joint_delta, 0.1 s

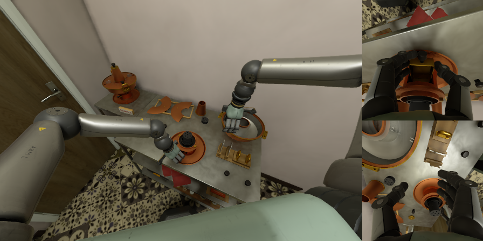R joints 119 53 -130 106 -69 12 -24, 507 -340 214, 0 1 -100, -96 28 0, 64, tips 0 -41 145, 23 40 147, 0 40 146, -23 39 146. L joints 82 14 -112 101 -54 -19 29, 458 -35 47, 14 -21 -97, 80 60 -2, 50, tips 0 33 145, 23 -19 144, 0 -35 147, -23 -34 147. Torso joints 805. Base. Head -10 48. Camera 133 -15 729, 65 -11 -75, -17 -99 0

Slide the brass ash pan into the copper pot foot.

R500500500500500500500501t500499500m500500500r500500500 L496486503480499503500485t500479494i500500500m500518496r500517497 B500500500
